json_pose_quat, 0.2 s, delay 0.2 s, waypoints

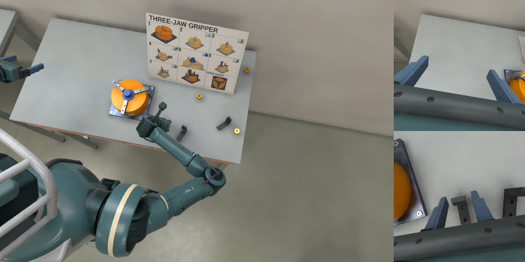R 433 -154 43, 43 -4 -90, -8 -100 1, 44. L 488 384 239, 74 -6 -67, -8 -100 0, 110. Base. Camera 150 -385 1079, 25 7 -97, 23 -97 -1
{"right": {"position": [0.433, -0.154, 0.043], "rotation": [0.011, 0.974, -0.036, 0.222], "gripper": 0.044}, "left": {"position": [0.488, 0.384, 0.239], "rotation": [0.018, 0.913, -0.037, 0.406], "gripper": 0.110}, "base": [0.000, 0.000, 0.000]}

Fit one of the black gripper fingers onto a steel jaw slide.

{"right": {"position": [0.433, -0.155, 0.039], "rotation": [0.011, 0.974, -0.036, 0.223]}, "left": {"position": [0.488, 0.384, 0.240]}}
